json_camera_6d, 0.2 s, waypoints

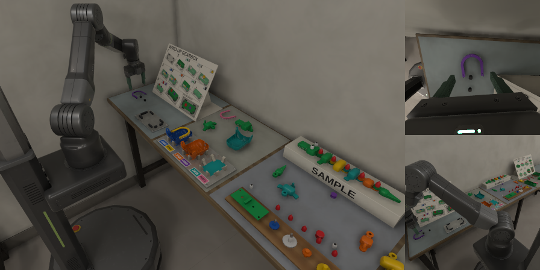R -380 -294 1620, 1 80 60, 69 -44 57, 83. Base. Camera 815, -1 -80 -61
{"arm": {"position": [-0.380, -0.294, 1.620], "rotation": [-0.722, -0.412, 0.555, 0.692, -0.441, 0.572], "gripper": 0.083}, "base": [0.000, 0.000, 0.000]}

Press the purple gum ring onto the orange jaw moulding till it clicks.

{"arm": {"position": [-0.380, -0.295, 1.620], "rotation": [-0.720, -0.414, 0.557, 0.694, -0.440, 0.570], "gripper": 0.083}, "base": [0.000, 0.000, 0.000]}
